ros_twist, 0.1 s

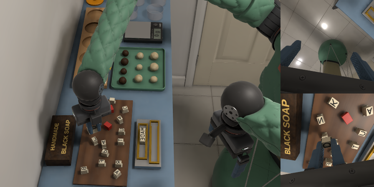R 863 -73 80, 0 0 -100, -100 -9 0, 17. L 595 241 250, 0 0 -100, 0 -100 0, 110. Camera 974 611 1038, -24 -61 -76, -93 36 1

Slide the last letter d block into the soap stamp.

right_twist: {linear: {x: -0.130, y: 0.009, z: 0.001}, angular: {x: -0.01, y: -0.01, z: 2.03}}
right_gripper: {position: 0.000}
left_twist: {linear: {x: -0.004, y: 0.002, z: 0.001}, angular: {x: 0.00, y: 0.00, z: 0.00}}
left_gripper: {position: 0.110}
